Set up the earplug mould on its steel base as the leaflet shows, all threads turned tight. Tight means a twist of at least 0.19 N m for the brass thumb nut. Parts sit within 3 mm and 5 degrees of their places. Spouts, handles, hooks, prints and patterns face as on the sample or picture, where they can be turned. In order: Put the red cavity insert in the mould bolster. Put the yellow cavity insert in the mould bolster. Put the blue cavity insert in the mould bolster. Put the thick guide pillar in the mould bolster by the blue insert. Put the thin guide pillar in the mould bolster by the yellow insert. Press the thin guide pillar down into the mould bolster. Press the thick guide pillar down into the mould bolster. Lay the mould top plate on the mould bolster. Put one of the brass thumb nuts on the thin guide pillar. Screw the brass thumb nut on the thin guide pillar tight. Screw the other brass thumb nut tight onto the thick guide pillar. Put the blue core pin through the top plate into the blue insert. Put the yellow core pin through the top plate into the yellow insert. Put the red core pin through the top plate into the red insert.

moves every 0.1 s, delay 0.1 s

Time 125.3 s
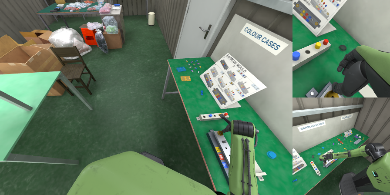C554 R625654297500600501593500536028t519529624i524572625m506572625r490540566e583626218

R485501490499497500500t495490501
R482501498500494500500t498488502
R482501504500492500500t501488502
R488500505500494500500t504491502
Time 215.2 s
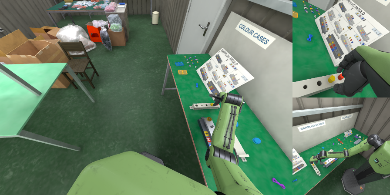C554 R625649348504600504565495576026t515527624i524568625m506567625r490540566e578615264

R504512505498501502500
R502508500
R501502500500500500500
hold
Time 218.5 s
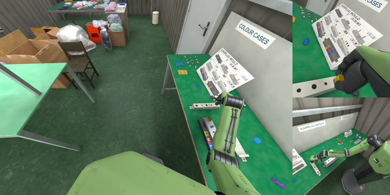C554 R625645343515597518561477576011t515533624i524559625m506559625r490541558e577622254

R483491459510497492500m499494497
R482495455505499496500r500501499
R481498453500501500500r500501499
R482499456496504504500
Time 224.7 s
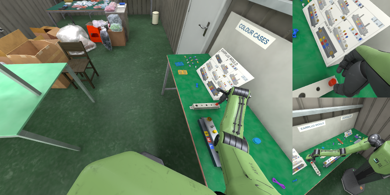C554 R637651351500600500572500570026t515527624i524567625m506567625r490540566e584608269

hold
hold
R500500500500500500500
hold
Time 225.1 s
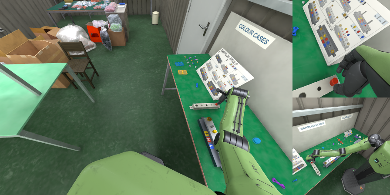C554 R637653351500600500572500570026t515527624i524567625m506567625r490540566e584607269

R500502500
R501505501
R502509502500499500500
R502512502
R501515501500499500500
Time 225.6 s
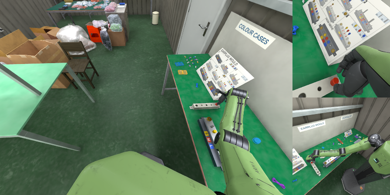C554 R638655352500600500571500570026t515527624i524567625m506567625r490540566e584607270

R500515500t500503500i500496500m500496500
R500511500500499500500t500509500i500490500m500495500
R500507500t500507500i500495500m500495500
Rt500504500i500495500m500495500
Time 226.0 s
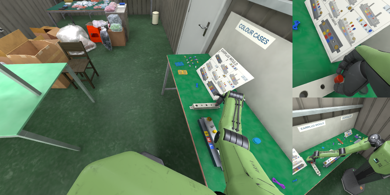C554 R638661352500600500571500571019t515530624i524563625m506564625r490540566e584606271

Rt500499500i500499500m500499500
Rt500504499i499497499m500499499r500500499
Rt501509497i499496498m500497498r500500497
R500499500t501506498i499498499m500498499
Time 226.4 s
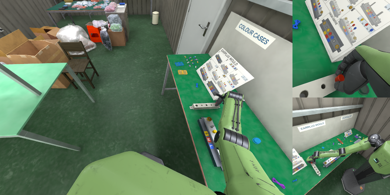C554 R638662352500600500570500571013t515532624i524559625m506561625r490540566e584606271

R500493500t501506498i499497499m500498499r500500497
R500487500t501506498i499496499m500497499r500500497
R500481499501500498500t501507498
R499477497503500497500i500495499m500496498r500500497
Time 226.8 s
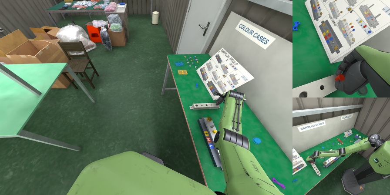C554 R638659352500600500571500571011t515534624i523560625m506561625r490541562e584606271

R495476490507499494500
R491476483510498490500r500501497
R486480474512496489500t501508498
R483483468512496488500t501510497i499495498m500496498r500501498
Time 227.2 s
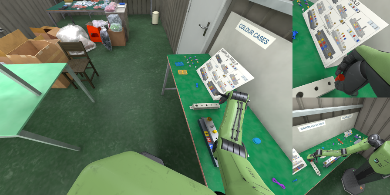C554 R636649348509599509569487571011t515534624i524559625m506560624r490541558e582615261

R481488462512496489500t501511497i498494498m500495498r500501499
R479492459510496491500t501512496r500501499
R477495456r500501499
R476496453501500499500i499493498
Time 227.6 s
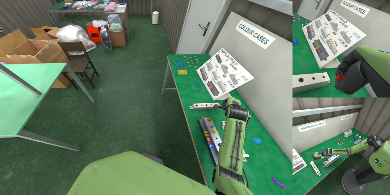C554 R629643333523593527561464571010t515534624i524559625m506560624r490542556e579627236

R476498451499501501500
R477499452498502502500
R479500457495505505500
R482501463492509508500
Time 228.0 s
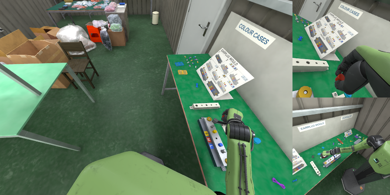C554 R620641312524593527561464571010t515535623i524559625m506560625r490543556e580627212

R485502470491512509500
R488503475490513510500
R490504477491514510500
R491505478492515510500
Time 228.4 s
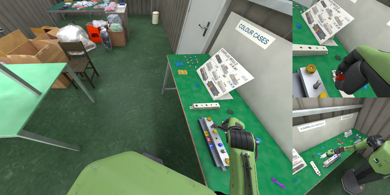C554 R613642298515598513575481563010t515535623i524559625m506560625r490543556e581626207

R492507481493514510500t501509498i499494498
R493509485495512508500t501511497
R496511490497508505500t501509498m500496499
R498512494498503503500t501508498i499496498m500497499
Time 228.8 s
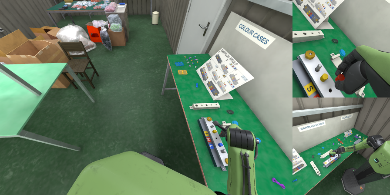C554 R609645289503600502588497548010t515534624i524558625m506560624r490543556e579627209

hold
R499502499
R500500500
hold
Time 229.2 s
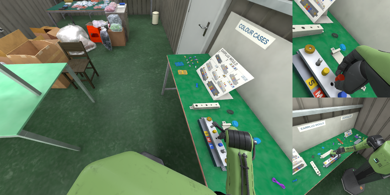C554 R608648287500600500589500545011t515534624i524559625m506561625r490543556e578628208

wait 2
R500501500
R499502501500499500500
R499503501
R499504500500499500500
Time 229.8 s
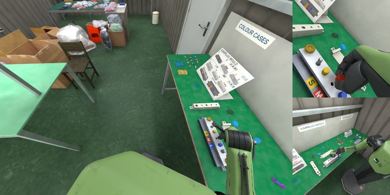C554 R608648288500600500589500546011t515534624i524559625m506561625r490543556e578628207

R499505500500499500500
R500506500500499500500
R500506500500499500500
R500506500500498500500
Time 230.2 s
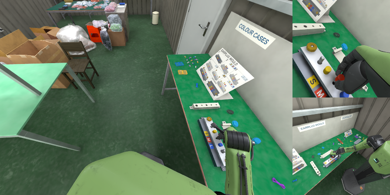C554 R608650288500600500588500547011t515534624i524559625m506561625r490543556e577628207

R499505500
R499505500500499500500
R500505500
R500506500500499500500
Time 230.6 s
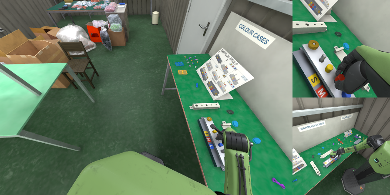C554 R608653288500600500587500549011t515534624i524559625m506561625r490543556e576628205

R500505500500498500500
R500505501
R500505500
R500504500500499500500t502508498
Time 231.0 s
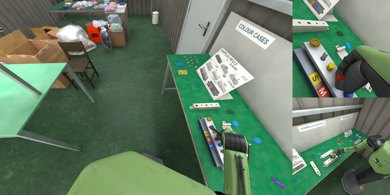C554 R608655288500600500586500551011t515534624i524559625m506561625r490543556e576628205

hold
R500502500t503509497
Rt503510497i499495499m499495499
R500500500t503512496i499494498m499494498
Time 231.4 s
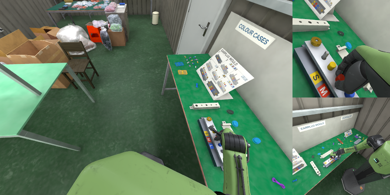C554 R608656288500600500586500552011t515534624i524559625m506561625r490543556e576628204

hold
Rt502513496i498493498
hold
hold
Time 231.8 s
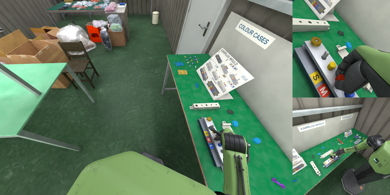C554 R608656288500600500586500552010t516534624i524559625m505560625r490543556e575628204

hold
R501500500500501500500t501510497i499494498m500496498
R501499500t500504499i500498499m500498499
Rt500499500i500501500m500501500
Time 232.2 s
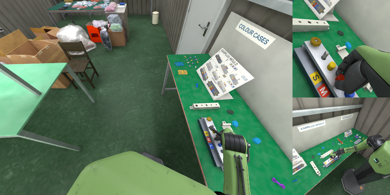C554 R608656287500600500586500551011t516534624i524559625m505560625r490543556e576628204

R500498500t500498500i500502500m500502500
R500493500500501500500t500497500i500503500m500503500
R500489500501502499500t500496500i500504500m500504500
R499484500502499497500i500505500m500504500r500498504
